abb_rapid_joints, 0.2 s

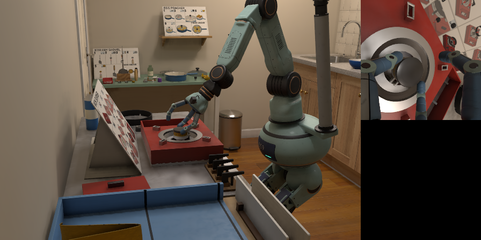R joints -21 11 123 80 -23 2, 510 111 116, 67 -11 -73, 21 -92 33, 72, tips 0 -44 147, 38 21 147, -38 23 147. Torso joints 180. Base. Camera 917 1371 535, -30 -91 -29, -95 31 0
MoveAbsJ [-21.0,11.3,123.2,79.6,-23.1,2.4], vmax, fine, tool0;
g_MoveTo 71.6;
Set_thumb [0.0,-43.7,146.8];
Set_index [37.7,21.5,146.6];
Set_middle [-38.2,22.7,147.0];
Set_torso [180.0];
Set_base [0.0,0.0,0.0];

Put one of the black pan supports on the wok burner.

MoveAbsJ [-23.2,9.8,122.4,86.5,-24.3,-2.0], vmax, fine, tool0;
g_MoveTo 48.7;
Set_thumb [0.0,-31.7,146.8];
Set_index [26.7,15.5,146.6];
Set_middle [-28.2,15.7,147.0];
Set_base [0.0,-0.1,0.0];
